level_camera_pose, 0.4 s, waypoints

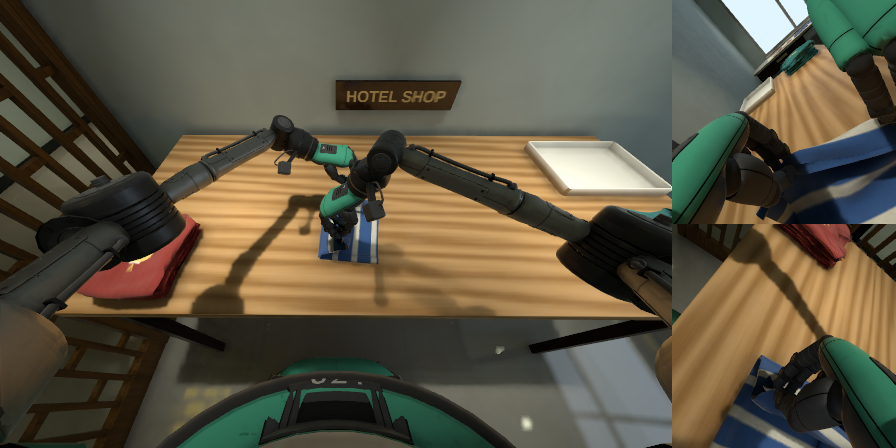R 18 429 297, 20 98 -4, -97 21 14, 0, tips 17 47 120, 21 60 125, 4 59 125, -13 53 122, -27 56 110. L 41 429 455, 39 92 -2, -92 40 6, 0, tips 17 -47 121, 21 -61 126, 3 -57 125, -13 -52 122, -28 -54 109. Base. Head 0 48. Camera 1326, 0 80 60, 100 0 0
R504607324520598496403521514000t500500500i500500500m500500500r500500500l500500500 L510607364539592498408540506000t500500500i500500500m500500500r500500500l500500500 B500500500 E500500

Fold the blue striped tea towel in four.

R511613323522597496403522514000t502516492i499482493m501491496 L517613363542591498410542506000t501480490i499520492m501509496r500499500l500499500
